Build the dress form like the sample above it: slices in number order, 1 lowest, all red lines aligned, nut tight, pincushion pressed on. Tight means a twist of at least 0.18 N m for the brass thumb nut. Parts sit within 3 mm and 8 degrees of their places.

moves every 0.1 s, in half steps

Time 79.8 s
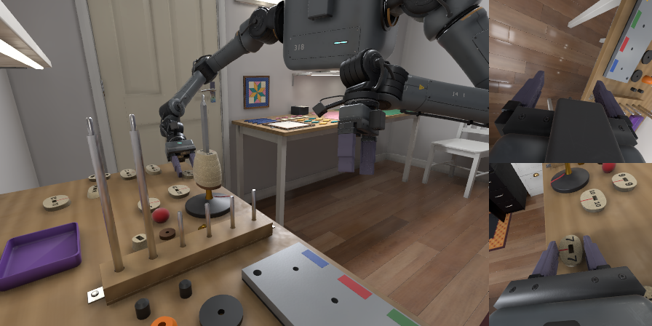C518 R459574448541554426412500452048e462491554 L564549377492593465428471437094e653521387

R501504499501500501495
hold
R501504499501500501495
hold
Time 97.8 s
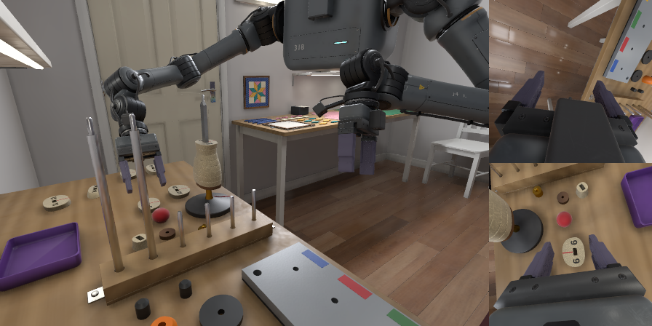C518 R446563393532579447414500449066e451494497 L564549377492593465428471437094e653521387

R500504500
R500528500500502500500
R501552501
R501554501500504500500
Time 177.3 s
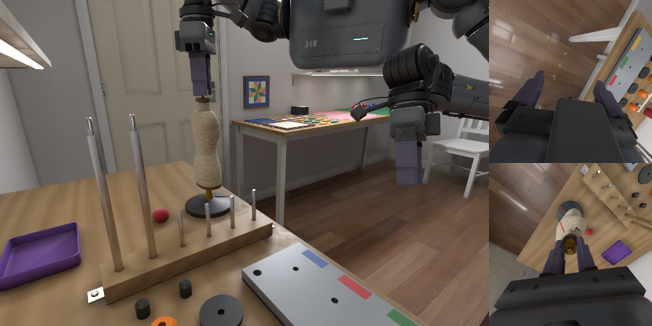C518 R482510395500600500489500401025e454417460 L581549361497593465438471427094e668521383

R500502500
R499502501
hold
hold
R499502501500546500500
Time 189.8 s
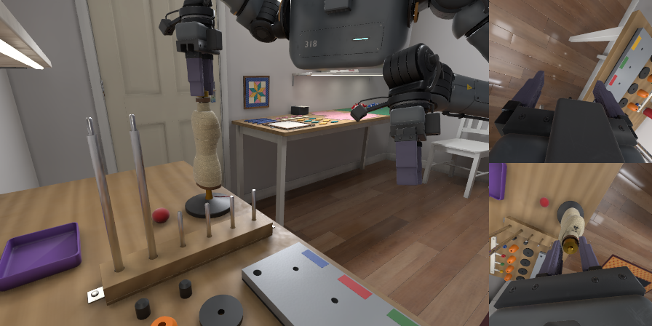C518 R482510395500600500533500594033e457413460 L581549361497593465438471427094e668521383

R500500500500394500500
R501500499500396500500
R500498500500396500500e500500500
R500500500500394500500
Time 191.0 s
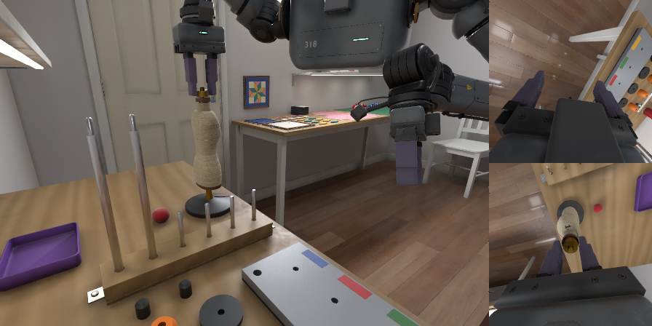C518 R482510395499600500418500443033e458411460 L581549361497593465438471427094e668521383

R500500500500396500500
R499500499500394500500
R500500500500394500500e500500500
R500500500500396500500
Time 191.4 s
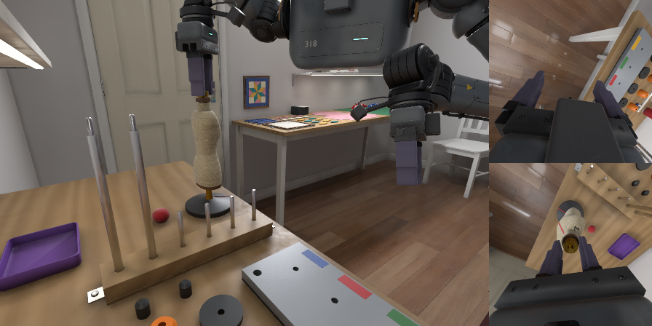C518 R482510395500600500484500401033e458411460 L581549361497593465438471427094e668521383

R500500500500398500500
R500500500500430500500
R500500500500474500500
hold
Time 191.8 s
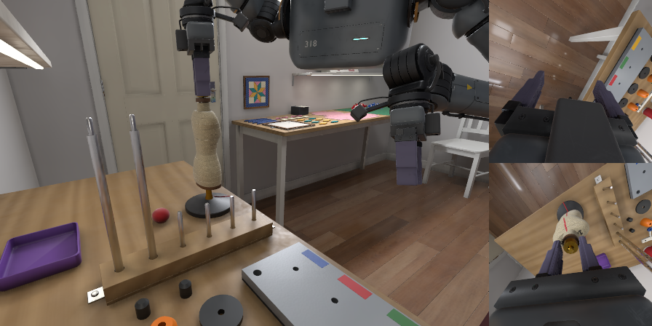C518 R482510395500600500525500403033e459410460 L581549361497593465438471427094e668521383

R500500500500500500467
hold
hold
hold
hold
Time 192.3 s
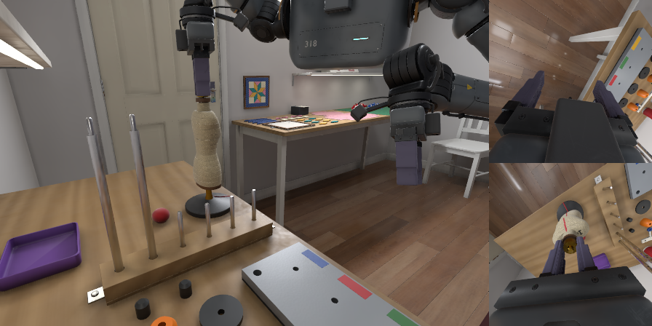C518 R482510395500600500525500403025e459410460 L582549361497593465438471427094e668521383

hold
R499500501500504500500
R499500501500536500500
R499500501500578500500
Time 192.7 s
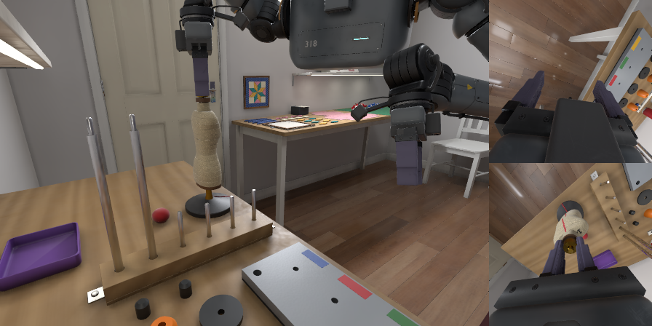C518 R482510395500600500506500400025e458410460 L582549361497593465438471427094e668521383

R499500501500600500500
R499500501500606500500
R499500501500606500500
R499500501500604500500
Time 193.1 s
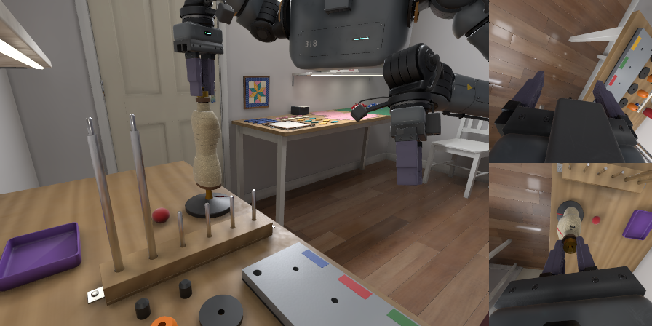C518 R482510395499600500432500426025e456415460 L582549361497593465438471427094e668521383

R499500501500604500500e494512500
R500500500500606500500
R499500501500606500500
R499500501500606500500e493512501
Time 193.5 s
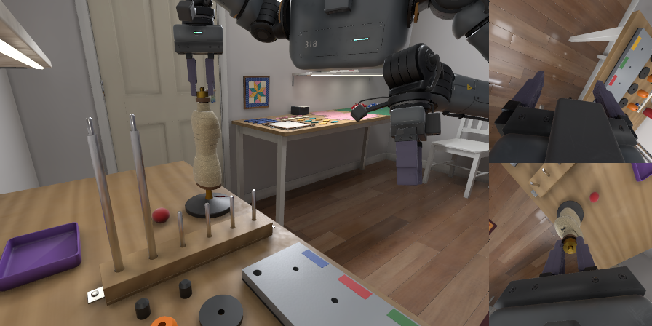C518 R482510395499600500401500488025e454418459 L582549361497593465438471427094e668521383

R499500501500606500500e499500501
R500500500500606500500e504490501
R500500500500604500500
R499500501500604500500
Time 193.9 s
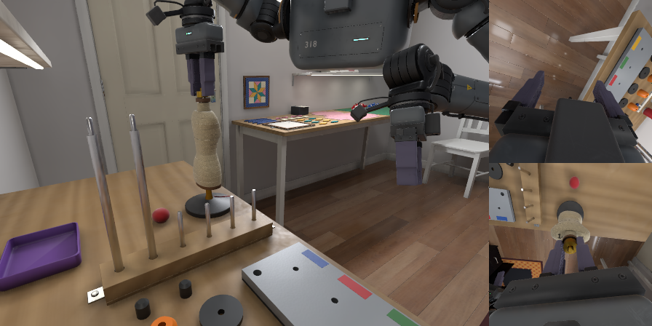C518 R482510395500600500429500571025e454418459 L582549361497593465438471427094e668521383

R499500501500606500500e497502503
R499500501500606500500e506486503
R499500501499604501500
R500500500499604501500e494506503
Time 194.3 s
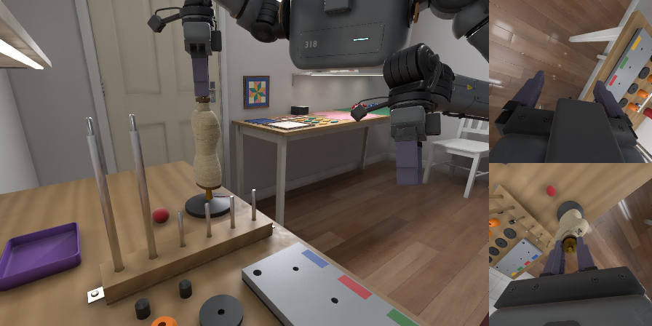C518 R482510395500600500492500600025e454418460 L582549361497593465438471427094e668521383

R500500500500606500500e501496501
R500500500500606500500e503490503
R499500501500606500500
R499500501500606500500e493510501
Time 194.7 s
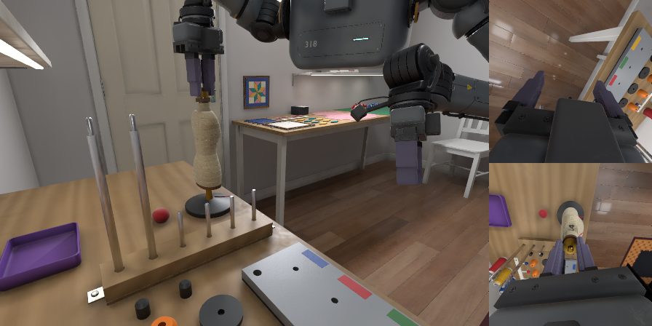C518 R482510395500600500573500568025e454419459 L582549361497593464438471427094e668521383

R500500500500606500500e501496501
R500500500500606500500e504492501
R499500501500604500500
R499500501500602500500e493510501
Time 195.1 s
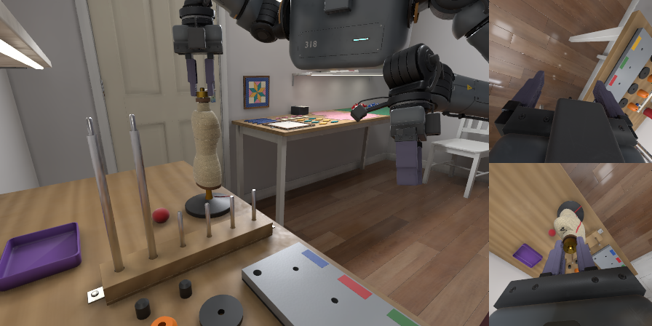C518 R482510395500600500600500495025e454419460 L582549361497593464438471427094e668521383

R499500501500570500500
hold
R499500501500504500500
hold
R500500500500500500510
R500500500500500500508
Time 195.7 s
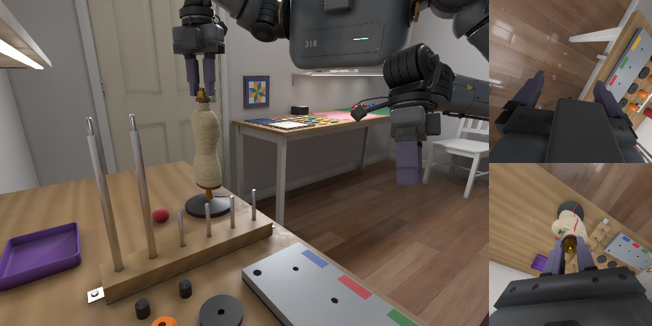C518 R482510395500600500596500473025e453420459 L582549361497593465438471427094e668521383

hold
hold
hold
hold
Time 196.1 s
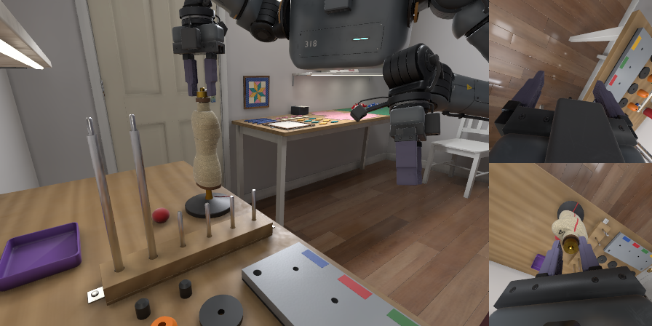C518 R482510395500600500596500473033e453420459 L581549361497593465438471427094e668521383

R500500500500496500500
R500500500500464500500
R500500500500422500500e506488503
R500500500500400500500
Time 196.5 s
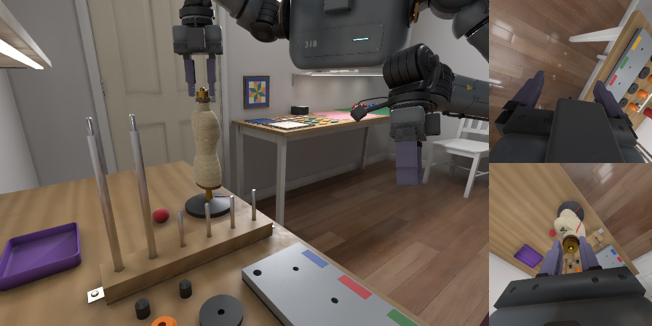C518 R482510395500600500599500512033e454419460 L581549361497593465438471427094e668521383

R500500500500396500500
R500500500500394500500e508482500
R500500500500394500500
R500500500500396500500
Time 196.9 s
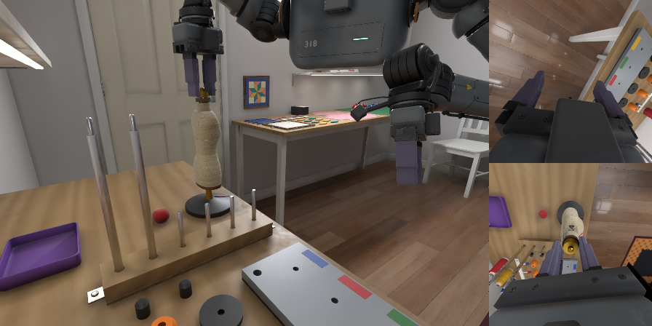C518 R482510395500600500560500580033e455415460 L581549361497593465438471427094e668521383

R500500500500396500500e510484501
R500500500500394500500
R500500500500394500500
R501500501500396500500e510484501
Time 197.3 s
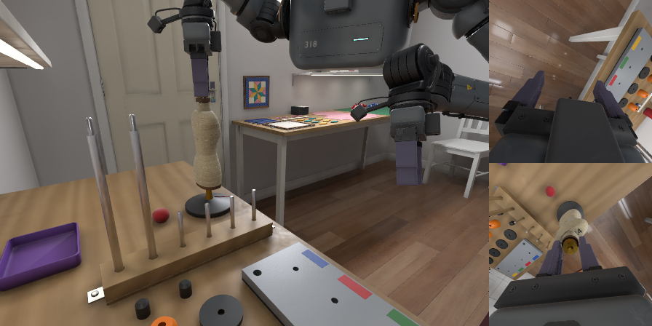C518 R482510395500600500484500599033e457413460 L581549361497593465438471427094e668521383

R500500500500396500500e501496501
R500500500500394500500
R500500500500394500500
R500498500500394500500e499500501
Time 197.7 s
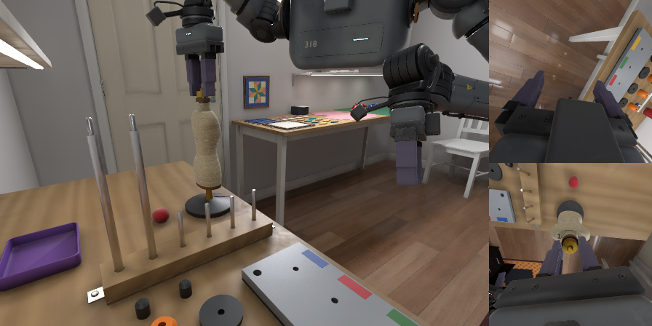C518 R482510395500600500417500556033e458411460 L581549361497593465438471427094e668521383

R500500500500396500500
R500500500500396500500
R500500500500394500500e501498501
R500500500500394500500e493508501
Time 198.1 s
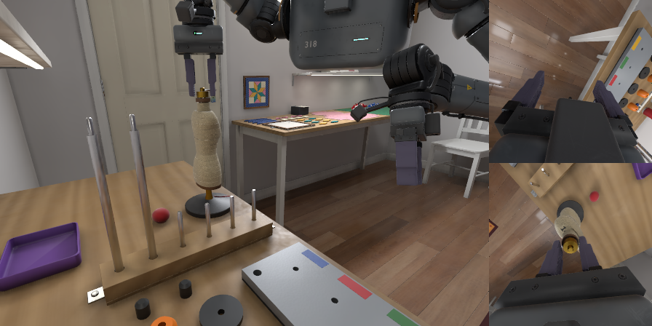C518 R482510395500600500402500480033e458411460 L582549361497593465438471427094e668521383

R499500499500396500500
R499500499500396500500
R500500500500394500500e497504503
R501500501500394500500
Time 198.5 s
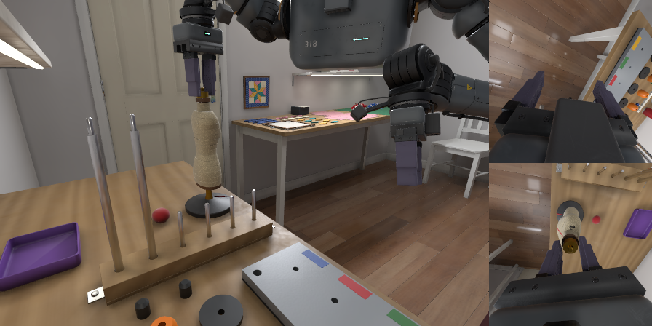C518 R482510395500600500447500415033e458411460 L582549361497593465438471427094e668521383

R500500500500396500500
R500500500500396500500e497502500
R500500500500398500500
R500500500500430500500
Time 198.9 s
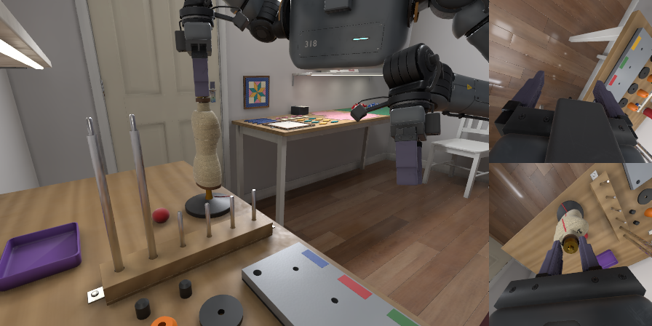C518 R482510395500600500519500402033e458411460 L581549361497593465438471427094e668521383

R500500500500472500500
hold
R500500500500500500467
hold
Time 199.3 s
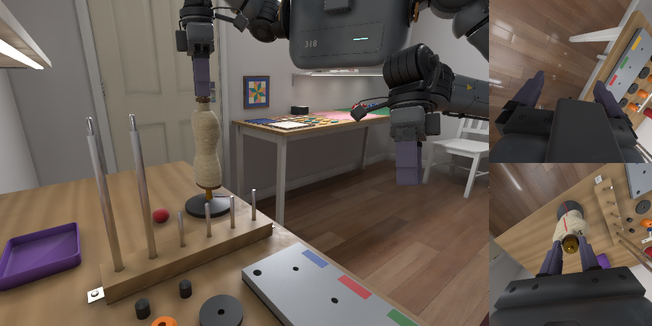C518 R482510395500600500526500403033e458411460 L581549361497593465438471427094e668521383

hold
hold
R499500501500504500500
R499500501500536500500
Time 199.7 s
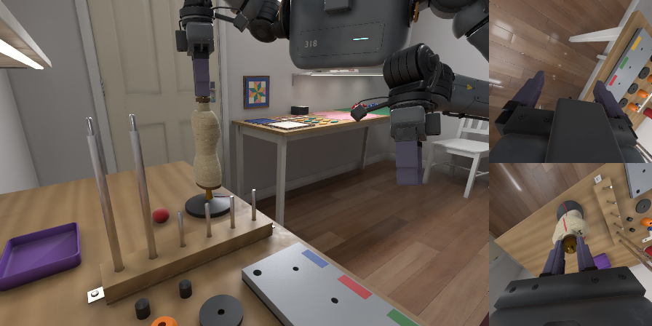C518 R482510395500600500521500402025e458411460 L582549361497593465438471427094e668521383

R500500500500578500500
R500500500500600500500
R500500500500606500500
R499500501500606500500
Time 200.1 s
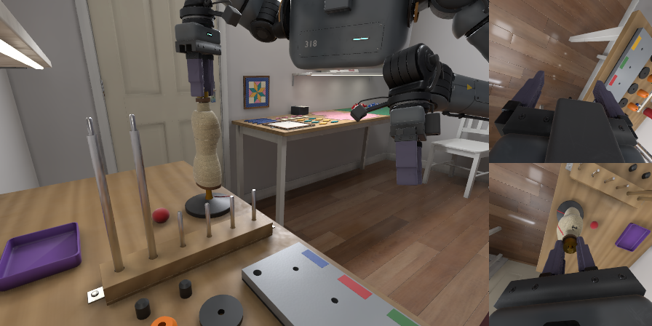C518 R482510395499600500448500414025e456415460 L582549361497593465438471427094e668521383

R499500501500604500500e493512501
R500500500500606500500
R500500500500606500500
R500500500499606499500e493512501
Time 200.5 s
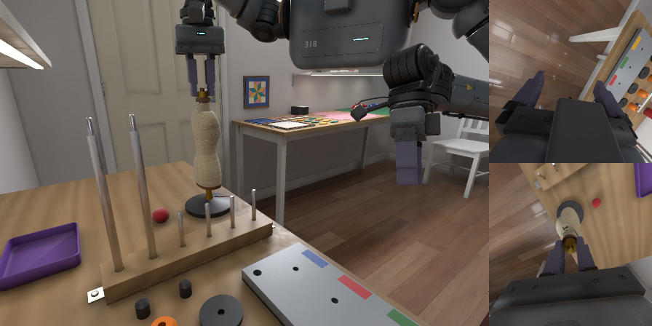C518 R482510395499600500402500478025e454418459 L581549361497593465438471427094e668521383

R500500500499606499500
R499500501500604500500e503494500
R499500501500604500500e506490500
R499500501500606500500
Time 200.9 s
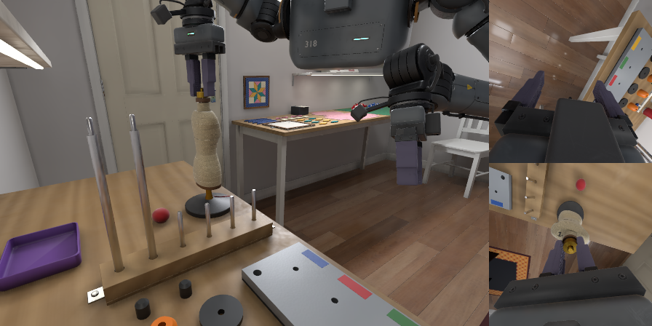C518 R482510395500600500411500546025e454418459 L582549361497593465438471427094e668521383

R499500501500606500500e497506500
R500500500500604500500e504490501
R500500500500606500500
R499500501500606500500e496508501
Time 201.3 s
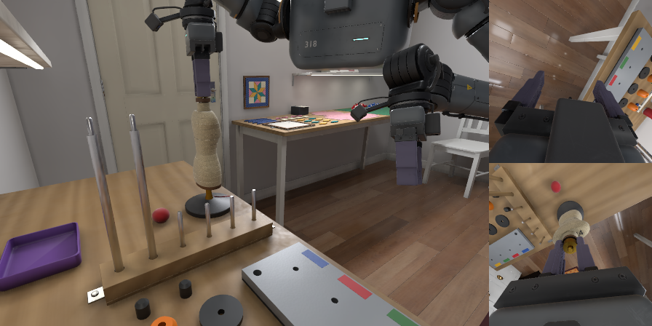C518 R482510395500600500482500598025e454419459 L582549361497593465438471427094e668521383

R499500501500606500500e497502503
R499500501500604500500e503492503
R499500501500604500500
R499500501500606500500e496508501
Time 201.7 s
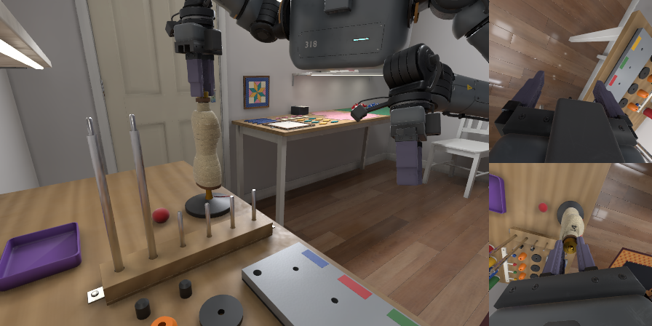C518 R482510395500600500549500587025e454419459 L582549361497593465438471427094e668521383

R499500501500606500500e501494501
R499500501500606500500e504490501
R499500501500606500500
R499500501500606500500e494510500
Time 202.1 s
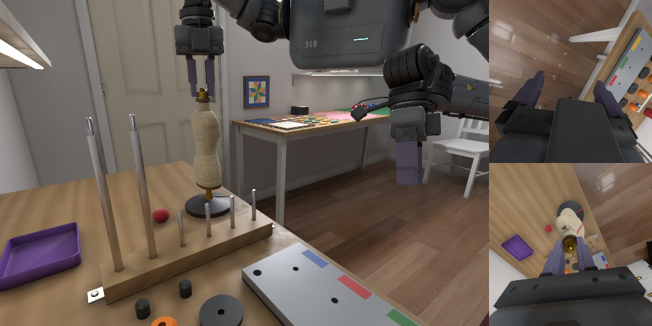C518 R482510395500600500599500514025e453419460 L582549361497593465438471427094e668521383

R499500501500602500500
R499500501500568500500
R499500501500528500500
hold
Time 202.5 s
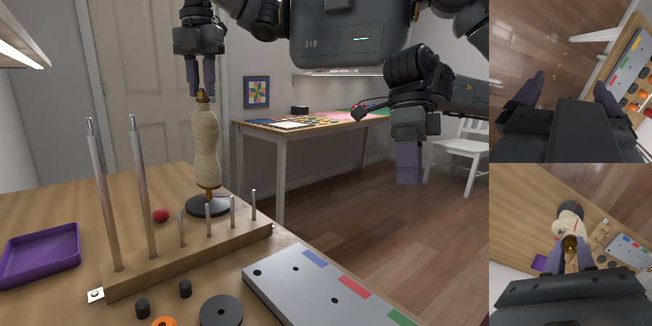C518 R482510395500600500596500473025e452421460 L582549361497593465438471427094e668521383

hold
R499500501500498500510
R499500501500498500508
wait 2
R500500500500496500500
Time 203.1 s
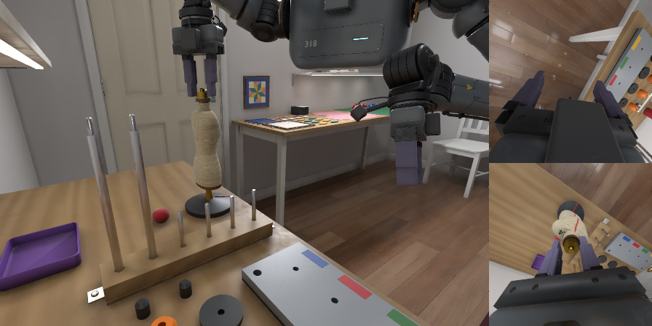C518 R482510395500600500596500473033e452421460 L581549361497593465438471427094e668521383

R503500500500464500500
R501500499500420500500e508486500
R500500500500398500500
R500500500499396501500
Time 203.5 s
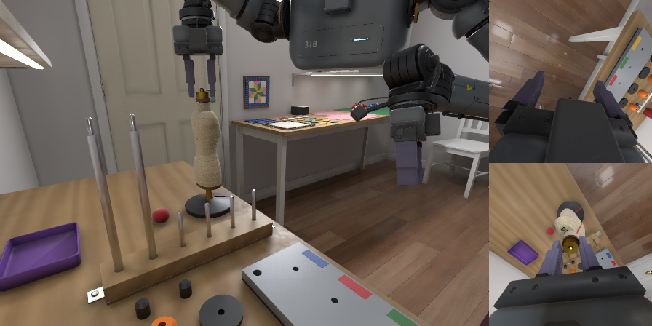C518 R482510395500600500597500523033e453419460 L582549361497593465438471427094e668521383

R500500500500396500500e508482500
R500500500501394501500
R500500500500394500500
R500500500500394500500e509484503
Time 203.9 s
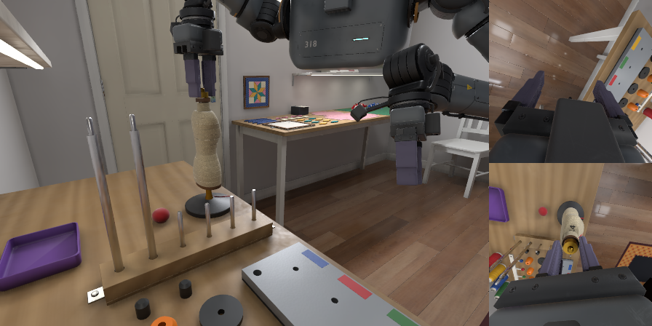C518 R482510395500600500551500586033e455416460 L581549361497593465438471427094e668521383

R500498500500394500500
R500498500500396500500
R500500500500396500500e510482501
R500500500500396500500
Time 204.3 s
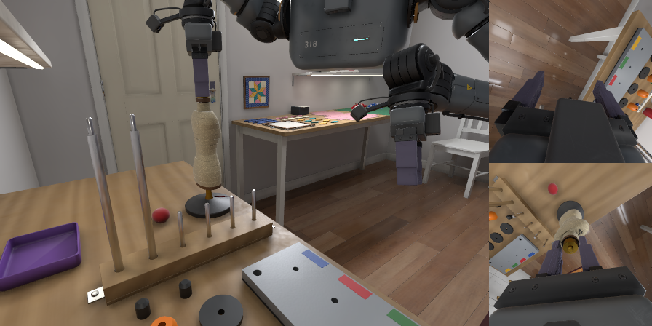C518 R482510395500600500484500599033e457412460 L581549361497593465438471427094e668521383

R500500500500394500500e500500500
R500500500500394500500
R500500500500396500500
R500498500500396500500e499500501
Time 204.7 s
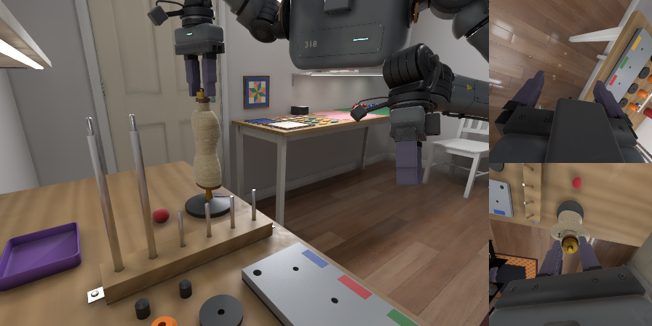C518 R482510395500600500412500548033e458411459 L581549361497593465438471427094e668521383

R500500500500394500500
R500500500500394500500
R500500500500396500500e496504501
R500500500500396500500
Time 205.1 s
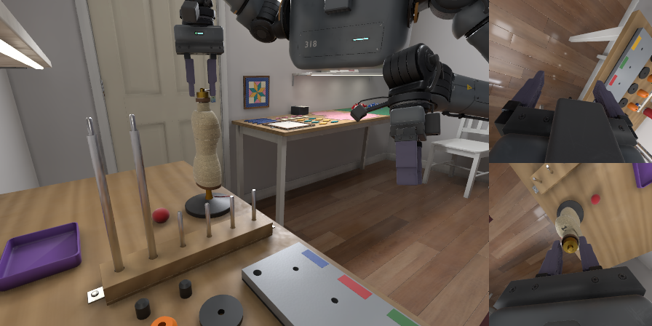C518 R482510395500600500405500470033e458411460 L581549361497593465438471427094e668521383

R500500500500394500500
R500500500500394500500e501498501
R500500500500394500500e493510501
R500500500500396500500
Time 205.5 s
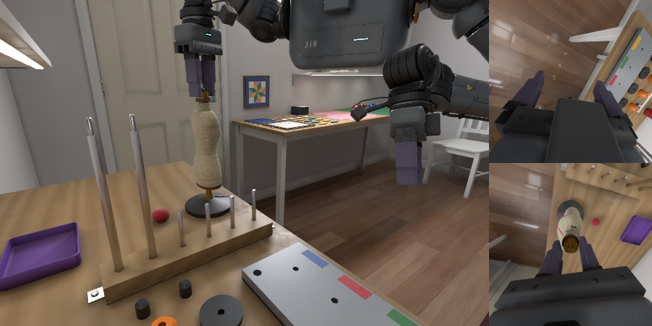C518 R482510395500600500456500410033e457412460 L582549361497593465438471427094e668521383

R500500500500396500500
R500500500500398500500
R500500500500430500500
R500498500500472500500
